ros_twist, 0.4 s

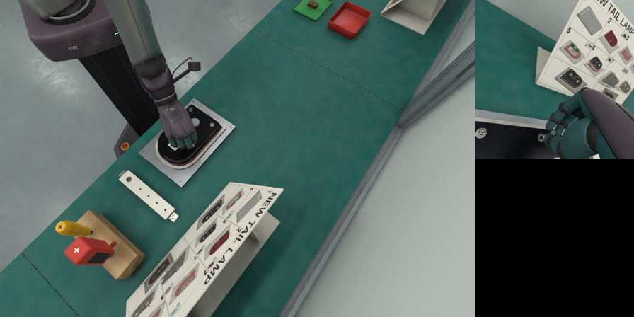R 408 131 93, 6 0 -100, 100 0 6, 3, tips 15 37 124, 21 55 125, 4 55 125, -12 50 121, -28 52 109. Base. Camera 773 98 753, -34 18 -92, 47 88 0

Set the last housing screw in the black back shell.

twist: {linear: {x: -0.001, y: 0.001, z: -0.036}, angular: {x: 0.00, y: 0.00, z: 0.00}}
gripper: {position: 0.002}
thumb: {thumb_x: 0.004, thumb_y: -0.002, thumb_z: 0.001}
index: {index_x: 0.000, index_y: 0.000, index_z: 0.000}
middle: {middle_x: 0.000, middle_y: 0.000, middle_z: 0.000}
ring: {ring_x: 0.000, ring_y: 0.000, ring_z: 0.000}
little: {little_x: 0.000, little_y: 0.000, little_z: 0.000}
cmd_vel: {linear: {x: 0.000, y: 0.000}, angular: {z: 0.000}}
